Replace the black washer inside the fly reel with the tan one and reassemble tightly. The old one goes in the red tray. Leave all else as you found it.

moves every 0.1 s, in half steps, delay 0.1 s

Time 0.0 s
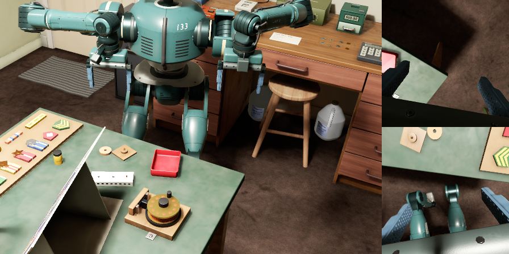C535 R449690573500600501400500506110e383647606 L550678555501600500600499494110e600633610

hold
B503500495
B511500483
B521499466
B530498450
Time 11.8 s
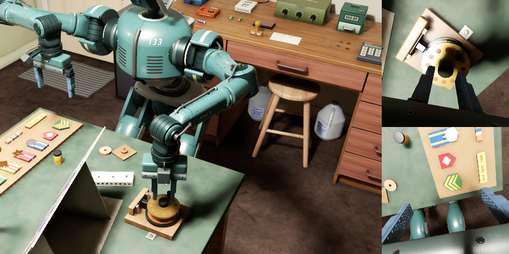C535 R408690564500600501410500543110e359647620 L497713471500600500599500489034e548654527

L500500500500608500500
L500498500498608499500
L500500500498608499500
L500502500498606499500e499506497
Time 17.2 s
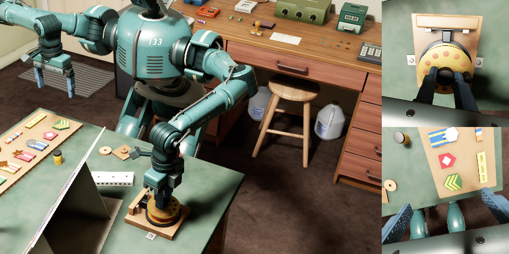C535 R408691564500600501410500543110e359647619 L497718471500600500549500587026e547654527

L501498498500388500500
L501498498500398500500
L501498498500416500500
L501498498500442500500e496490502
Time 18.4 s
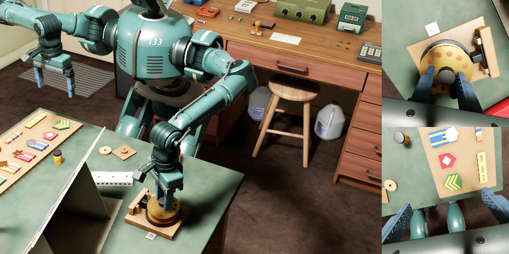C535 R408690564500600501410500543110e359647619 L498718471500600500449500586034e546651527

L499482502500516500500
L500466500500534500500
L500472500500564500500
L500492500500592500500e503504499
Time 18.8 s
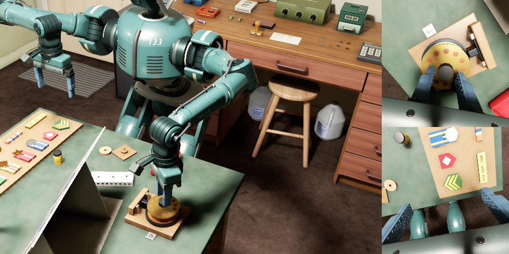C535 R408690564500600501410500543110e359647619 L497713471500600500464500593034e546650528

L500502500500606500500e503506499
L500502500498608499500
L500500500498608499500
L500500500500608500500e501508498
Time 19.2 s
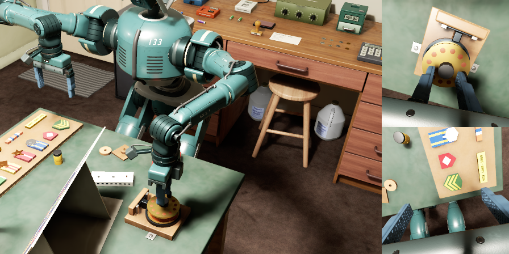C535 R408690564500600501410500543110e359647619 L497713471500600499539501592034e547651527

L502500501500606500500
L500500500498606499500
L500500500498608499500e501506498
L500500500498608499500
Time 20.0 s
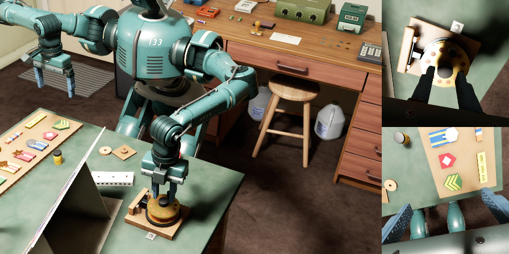C535 R408690564500600501410500543110e359647620 L498714471500600500595500470034e548655527

L500500500498606499500e501506498
L500502500500606500500
L500500500500608500500e500502500
L502500501498608499500
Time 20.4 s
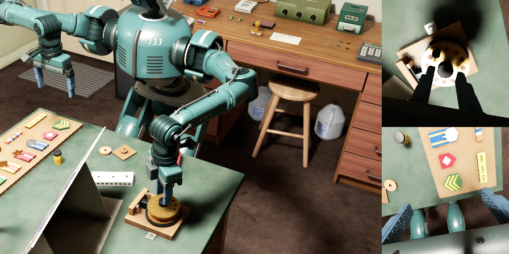C535 R408690564500600501410500543110e359647619 L497713471500600500537500407034e548656526

L500498500498608499500
L500500500500608500500e500502500
L498502499500606500500
L500500500498606499500
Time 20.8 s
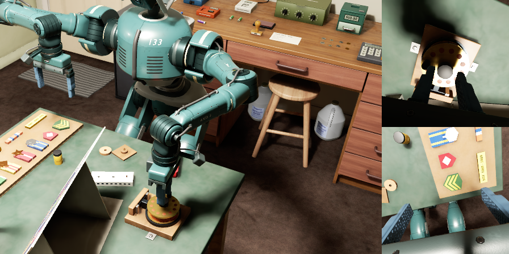C535 R408690564500600501410500543110e359647620 L498713471500600500460500408034e548657526

L500500500498608499500
L500500500500608500500e502502501
L500500500500608500500
L500500500498608499500
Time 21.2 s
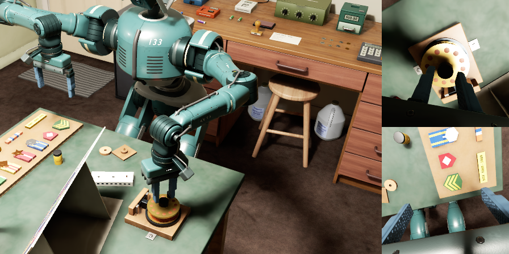C535 R408690564500600501410500543110e359647620 L498713471500600500407500463034e548658526

L500500500498608499500
L500504500500602500500e502502501
L500518500500578500500
L500532500500552500500
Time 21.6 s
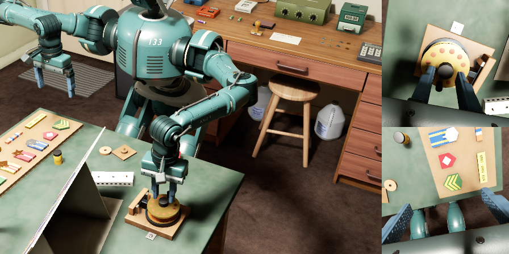C535 R408690564500600501410500543110e359647619 L498714471500600500407500537034e549659526

L500528500500526500500
hold
hold
L500498500499498502485
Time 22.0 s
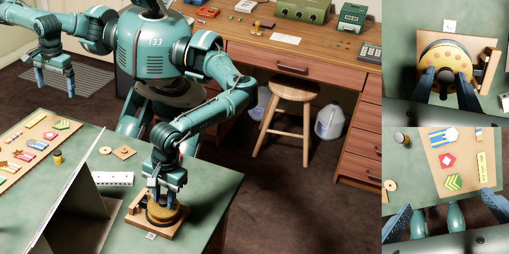C535 R408690564500600501410500543110e359647620 L498718471500600500415500552034e549662526

hold
L500500500500500500500
hold
L500500500500496500500
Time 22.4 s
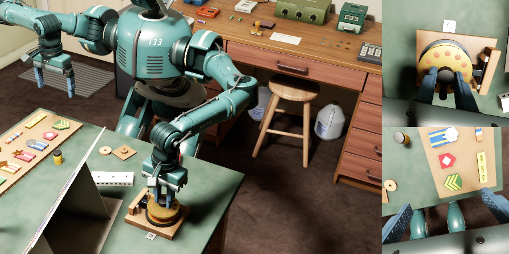C535 R408690564500600501410500543110e359647620 L498718471500600500414500552026e549662526

L501500498500472500500
L501500498500444500490
L501498498500418500500e499490502
L500498500502400501500
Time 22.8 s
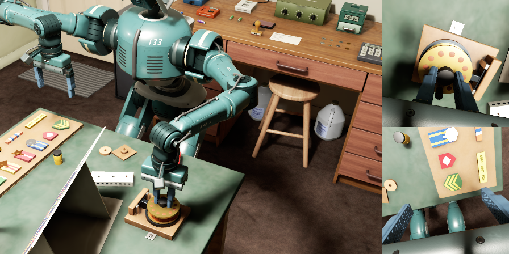C535 R408690564500600501410500543110e359647620 L498718471500600500404500526026e549662526

L500498500502390501500
L500498500502388501500
L501498498502388501500e497492501
L501498498502388501500
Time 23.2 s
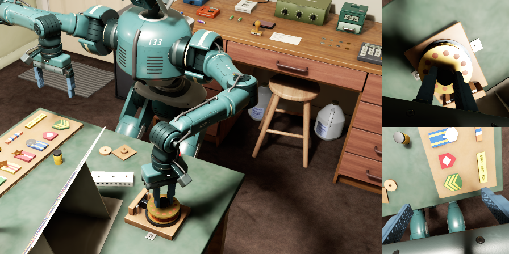C535 R408690564500600501410500543110e359647620 L498718471500600500414500450026e549661526

L501498498500388500500
L501498498500388500500e499490502
L501496498500388500500
L501496498502388501500
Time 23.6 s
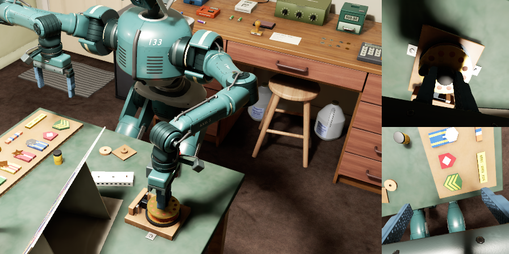C535 R408690564500600501410500543110e359647620 L497718471500600500478500402026e549659526

L501496498502388501500
L501496498502388501500e497490501
L501496498502390501500
L501496498502390501500
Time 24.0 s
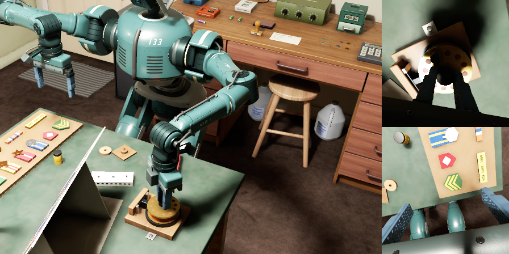C535 R408690564500600501410500543110e359647620 L498718471500600500547500412026e549658526

L500496500502388501500e497494501
L500496500502388501500
L500494500502388501500e496488502
L500494500502388501500
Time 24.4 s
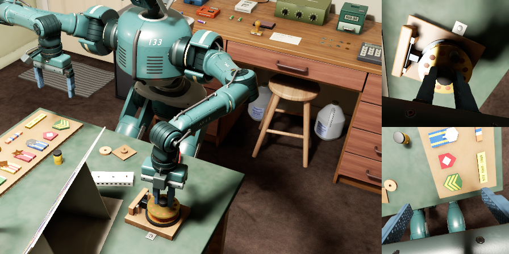C535 R408691564500600501410500543110e359647620 L498718471500600500599500483026e548657526

L500494500502388501500
L500494500501388503500e501488503
L500494500499388502500
L498494499500388500500
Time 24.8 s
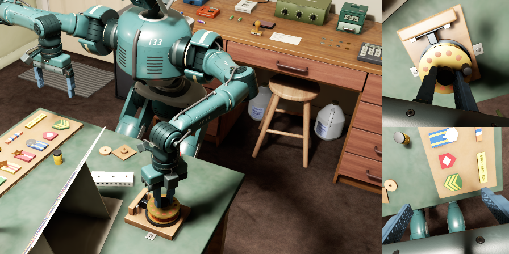C535 R408690564500600501410500543110e359647620 L498718471500600500579500561026e548655527

L498494499500390500500
L498494499499390502500e498486503
L501492498499388502500
L501492498500390500500
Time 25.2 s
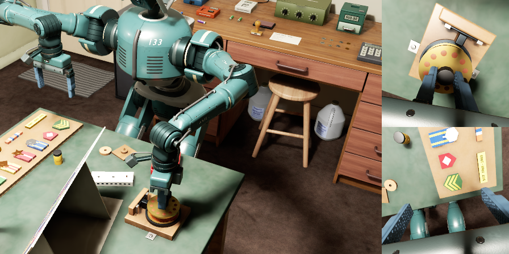C535 R408690564500600501410500543110e359647619 L498718471500600500520500598026e547653527

L499492497500406500500e495486504
L498492499500428500500
L499492497500460500500
L499492497499486502500
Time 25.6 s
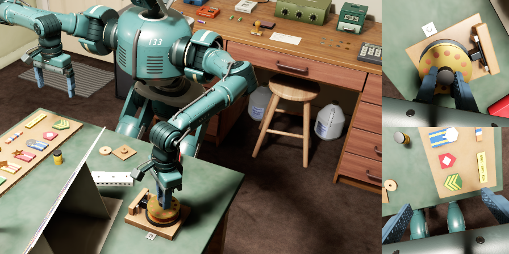C535 R408690564500600501410500543110e359647620 L498718471501600500451500587026e546651527

hold
hold
L500500500500500500500
hold
hold
hold
L500500500500500500500
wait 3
L500500500500500500510
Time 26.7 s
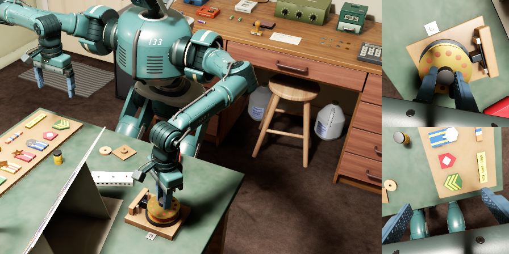C535 R408690564500600501410500543110e359647620 L498718471500600500448500586026e546651527

L500500500500500500508
hold
L500488500500510500500
L500472500500526500500
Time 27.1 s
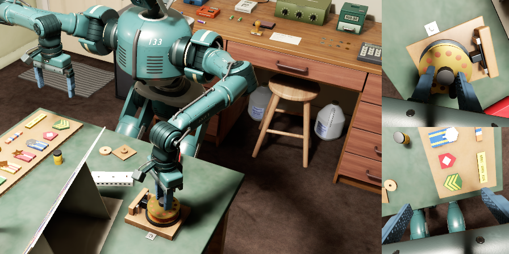C535 R408690564500600501410500543110e359647620 L498718471500600500448500585034e546651527

L500470500500554500500
L500484500500582500500
L502498501500600500500e504504501
L502502501500606500500
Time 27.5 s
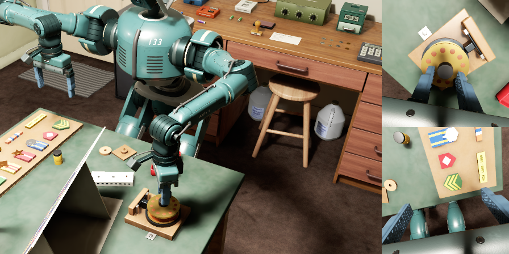C535 R408690564500600501410500543110e359647620 L497713471500600500483500599034e547651527

L500500500498608499500
L500500500498608499500e504508498
L500500500500608500500
L500500500500608500500
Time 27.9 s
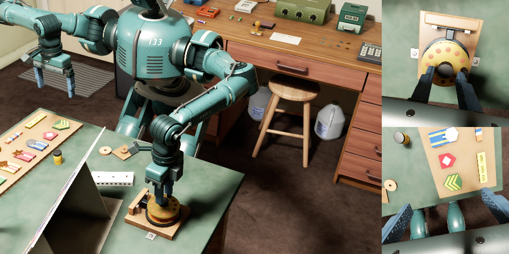C535 R408690564500600501410500543110e359647620 L498713471500600500557500582034e548653527

L501502498498608499500e501508498
L500502500498608499500
L498498499500608500500e498504499
L500500500500606500500
